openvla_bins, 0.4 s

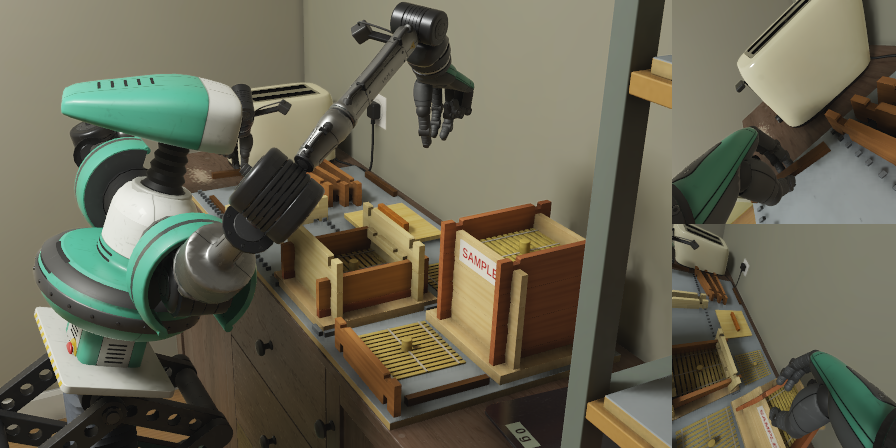R 153 -142 1441, 0 91 41, 49 -36 79, 31, tips 15 24 124, 24 70 125, 6 69 125, -10 40 66, -21 39 59. L -223 -132 2174, 1 91 41, 31 39 -87, 8, tips 15 -35 124, 22 -58 126, 5 -57 125, -10 -40 66, -22 -39 59. Base. Camera 842, 0 -91 -41

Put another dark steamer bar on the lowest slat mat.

128 128 128 128 128 128 83 128 128 128 128 128 128 128 128 128 128 128 128 128 128 128 150 126 78 129 182 152 0 128 128 128 128 128 128 128 128 128 128 128 128 128 128 128 128 128 128
